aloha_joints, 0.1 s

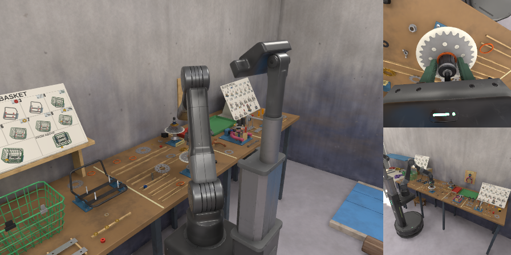R joints 38 32 90 10 55 -73, 407 -318 113, 13 8 -99, -49 87 1, 44. Torso joints 445. Base. Camera -478 690 812, 61 -70 -38, -76 -65 -1
[0.670, 0.555, 1.574, 0.171, 0.967, -1.271, 0.40, 0.445, 0.000, 0.000, 0.000]

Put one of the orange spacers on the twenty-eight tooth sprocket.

[0.671, 0.553, 1.575, 0.171, 0.967, -1.271, 0.51, 0.445, 0.000, 0.000, 0.000]
